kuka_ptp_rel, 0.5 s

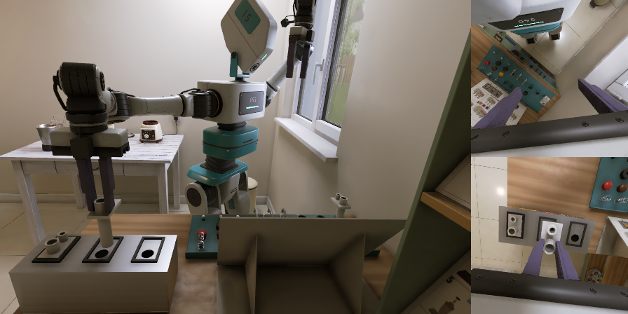R joints 91 104 -72 72 84 -108 17, 220 -720 253, 0 0 -100, 77 64 0, 25. L joints 144 13 -89 74 -40 114 -107, 320 40 546, 0 0 -100, 0 100 0, 128. Torso joints 393. Base. Camera 720 -933 539, -54 78 -33, 81 59 5

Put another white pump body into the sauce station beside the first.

R: PTP_REL {A1 -0.36, A2 -0.08, A3 0.09, A4 -2.21, A5 -0.49, A6 0.47, A7 -2.16}
R: GRIP(0.4)
